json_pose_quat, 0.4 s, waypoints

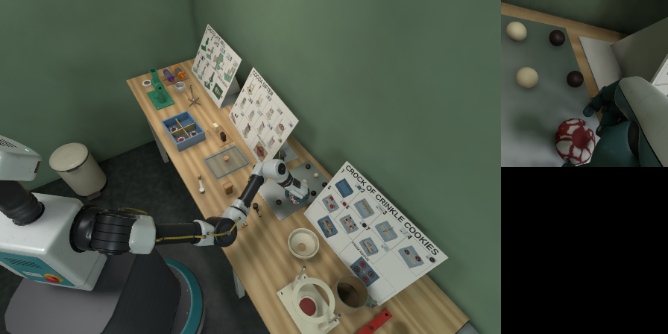R 430 -690 22, 0 -1 -100, -5 -100 1, 40, tips 15 9 124, 15 84 125, 6 44 74, -10 40 66, -21 39 59. Base. Camera -223 -578 1072, 60 8 -80, 14 -99 0
{"arm": {"position": [0.430, -0.690, 0.022], "rotation": [0.006, 1.000, -0.025, 0.002], "gripper": 0.040, "thumb": [0.015, 0.009, 0.124], "index": [0.015, 0.084, 0.125], "middle": [0.006, 0.044, 0.074], "ring": [-0.010, 0.040, 0.066], "little": [-0.021, 0.039, 0.059]}, "base": [0.000, 0.000, 0.000]}

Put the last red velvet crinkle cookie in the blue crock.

{"arm": {"position": [0.430, -0.689, 0.018], "gripper": 0.038, "thumb": [0.015, 0.012, 0.124], "index": [0.015, 0.082, 0.125], "middle": [0.006, 0.043, 0.074]}}
